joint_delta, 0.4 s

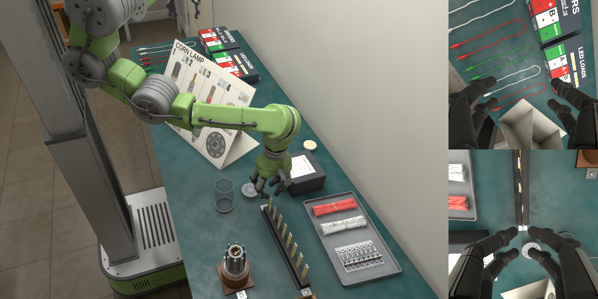R joints 34 -27 75 48 140 119 -74, 395 -409 891, -1 0 -100, -100 0 1, 14, tips 18 -15 147, 18 15 147, -18 14 147, -18 -15 146. L joints 44 -29 89 57 118 158 -132, 369 437 1039, 8 -7 -99, 92 -39 10, 80, tips 18 48 147, 18 -48 147, -18 -48 147, -18 48 147. Torso joints 795. Base. Camera 100 -925 1656, 21 66 -72, 95 -31 -1

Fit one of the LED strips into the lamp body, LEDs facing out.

R504508468504521463517489t500505500i500494500m500495500r500505500 L500500500500500500500501t500500500i500499500m500499500r500501500 B500500500
